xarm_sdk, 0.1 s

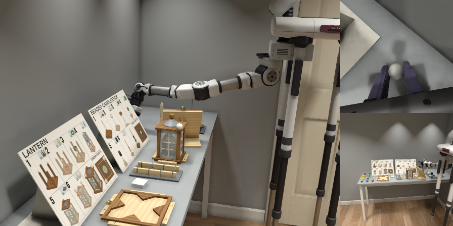R 983 140 42, 28 42 -86, 82 -57 0, 26. Base. Camera 332 1921 672, 21 -94 -28, -97 -23 3
arm.set_servo_cartesian([983.0, 139.6, 41.9, -179.7, -30.1, 55.3])
arm.set_gripper_position(200)
base.move(0.0, 0.0, 0.0)

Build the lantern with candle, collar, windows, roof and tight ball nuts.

arm.set_servo_cartesian([970.3, 139.0, 95.0, -179.7, -30.1, 55.0])
arm.set_gripper_position(140)
base.move(0.0, 0.2, 0.0)
